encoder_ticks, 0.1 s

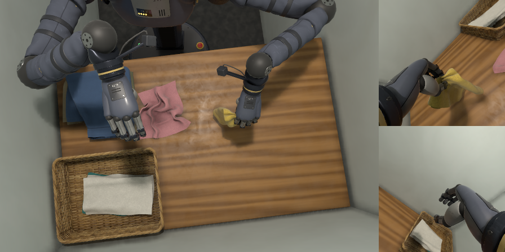R joints 99 16 -50 105 46 -99 53, 536 7 482, 47 14 -87, 83 25 50, 40, tips 15 19 124, 21 74 126, 4 74 126, -12 75 122, -27 76 109. L joints 70 79 -55 130 68 -74 44, 471 304 221, 8 0 -100, -99 10 -8, 7, tips 18 -40 122, 20 -64 125, 4 -61 124, -12 -58 122, -28 -60 109. Torso joints 643. Base. Camera 604 134 1169, -10 0 -100, -2 100 0
3174,2235,1478,3243,2575,927,2651,40,15,19,124,21,74,126,4,74,126,-12,75,122,-27,76,109,2848,2952,1422,3523,2826,1206,2553,7,18,-40,122,20,-64,125,4,-61,124,-12,-58,122,-28,-60,109,643,0,0,2048

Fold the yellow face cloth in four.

3174,2235,1478,3242,2575,927,2650,40,15,19,125,21,74,126,4,75,126,-12,75,122,-27,76,109,2848,2965,1428,3539,2849,1208,2542,0,16,-50,118,21,-54,123,4,-59,123,-12,-58,122,-28,-61,110,643,0,0,2048
